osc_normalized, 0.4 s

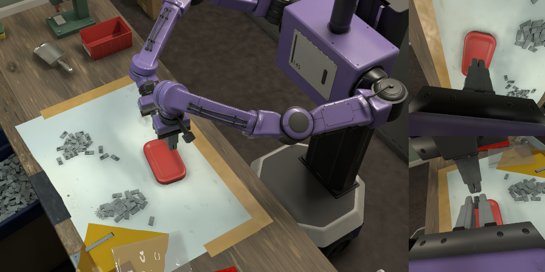R 609 -62 138, 13 86 -50, 99 -16 0, 13. L 616 -17 141, -1 -5 -100, 99 -15 0, 1. Camera 1084 870 1383, -35 -53 -77, -85 53 1

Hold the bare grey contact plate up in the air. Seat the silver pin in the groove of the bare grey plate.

[0.000, 0.000, 0.000, 0.000, 0.000, 0.000, 0.85, -0.011, -0.061, -0.045, 0.000, 0.001, 0.014, 0.99]
